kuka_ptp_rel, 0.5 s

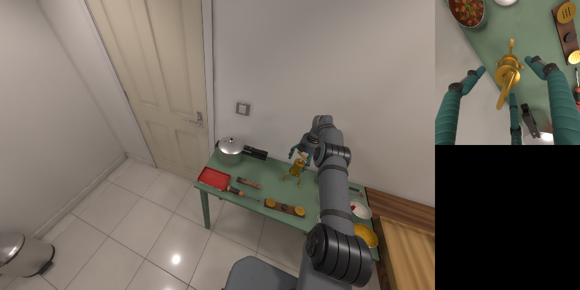R joints 6 -10 76 30 -24 83 -128, 760 10 170, 8 -1 -100, -95 -31 -7, 103. Torso joints 933. Base. Camera 14 202 919, 64 29 -71, 41 -91 0

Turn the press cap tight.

PTP_REL {A1 0.01, A2 0.02, A3 -0.16, A4 0.13, A5 0.02, A6 -0.02, A7 -0.15}
GRIP(62.9)
